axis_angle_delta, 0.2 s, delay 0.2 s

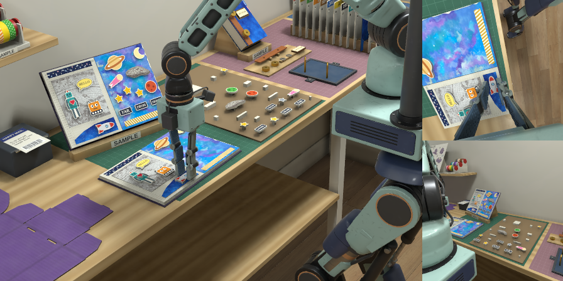R 354 401 39, -1 0 -100, -100 -4 1, 22. Base. Camera -633 1444 917, 57 -66 -49, -77 -63 -4

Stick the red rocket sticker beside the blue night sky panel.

position: 0.0 0.0 0.8
base: 0.0 0.0 0.0
